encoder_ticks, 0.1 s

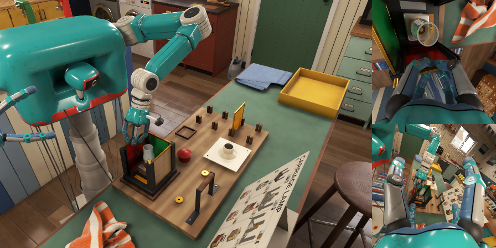R joints 35 45 5 103 128 -80 62, 416 -215 1274, -4 100 -7, 97 2 -26, 126, tips 0 -73 123, 72 0 123, 0 72 123, -72 0 123. L joints 100 45 -99 115 -88 44 58, 389 39 1032, 7 -36 -93, 84 -48 25, 3, tips 0 8 122, 8 0 123, 0 -9 122, -9 0 122. Torso joints 531. Camera 1014 -299 1628, -59 54 -60, 67 74 2
2447,2555,2105,3223,3507,1139,2757,126,0,-73,123,72,0,123,0,72,123,-72,0,123,3180,2557,923,3361,1047,2550,2704,3,0,8,122,8,0,123,0,-9,122,-9,0,122,531

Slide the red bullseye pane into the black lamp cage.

2447,2554,2105,3222,3507,1138,2757,126,0,-73,123,72,0,123,0,72,123,-72,0,123,3176,2554,920,3359,1040,2548,2707,0,0,-7,113,-14,0,107,0,13,108,13,0,108,531
